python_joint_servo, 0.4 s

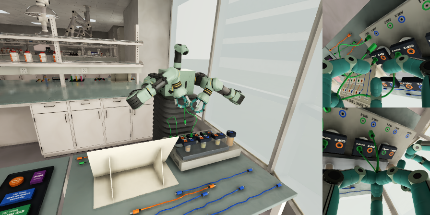R joints 73 39 -46 131 -125 123 146, 380 -103 319, 8 42 -91, 15 89 42, 0, tips 0 -7 134, 5 4 133, -6 4 134. L joints 70 28 -60 129 -124 101 150, 359 -13 268, -4 -54 -84, 7 84 -54, 23, tips 0 19 133, 16 -9 132, -17 -10 132. Torso joints 419. Base. Camera 1248 -634 658, -87 36 -33, 37 93 4
right.servo_j([1.272, 0.682, -0.798, 2.290, -2.178, 2.140, 2.548])
right.gripper.move(0.000)
right.move_thumb(0.000, -0.007, 0.134)
right.move_index(0.005, 0.004, 0.133)
right.move_middle(-0.006, 0.004, 0.134)
left.servo_j([1.230, 0.486, -1.048, 2.250, -2.158, 1.765, 2.618])
left.gripper.move(0.023)
left.move_thumb(0.000, 0.019, 0.133)
left.move_index(0.016, -0.009, 0.132)
left.move_middle(-0.017, -0.010, 0.132)
torso.move(0.419)
base.move(0.000, 0.000, 0.000)

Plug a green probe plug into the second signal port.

right.servo_j([1.342, 0.568, -0.821, 2.271, -2.198, 2.176, 2.634])
right.gripper.move(0.017)
right.move_thumb(0.000, 0.012, 0.118)
right.move_index(-0.015, -0.009, 0.111)
right.move_middle(0.017, -0.009, 0.110)
left.servo_j([1.221, 0.491, -1.043, 2.261, -2.158, 1.759, 2.621])
left.gripper.move(0.022)
